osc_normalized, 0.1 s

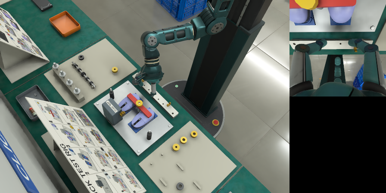R 352 -42 54, 1 0 -100, -50 -87 0, 66, tips 0 -42 153, 36 21 153, -36 21 153. Base. Camera 810 405 1051, -35 -37 -86, -76 65 3

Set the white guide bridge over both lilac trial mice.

[0.000, 0.000, -0.022, 0.000, 0.000, 0.000, 0.10, 0.000, 0.000, 0.000, 0.000, 0.000, 0.000, 0.000, 0.000, 0.000, 0.000, 0.000, 0.000]
